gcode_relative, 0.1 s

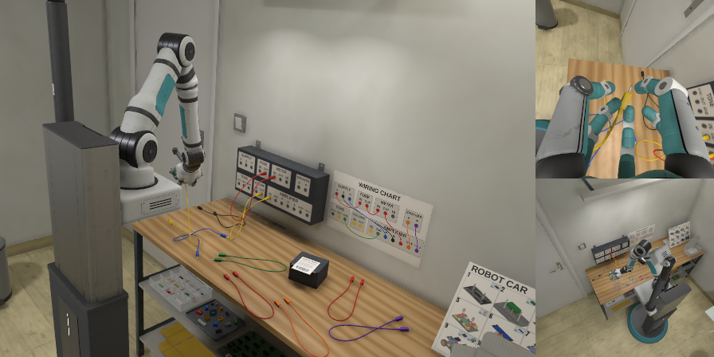R 467 312 1020, 33 66 -68, 69 -66 -30, 40, tips 0 -36 147, 35 -11 147, 22 30 147, 1 10 145, -8 -11 147. Base. Camera -544 -1134 1688, 68 65 -34, 71 -70 9

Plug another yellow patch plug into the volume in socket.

G91 G1 X3.0 Y-6.3 Z19.5 A-0.8 B-0.8 C-1.1 S24.4
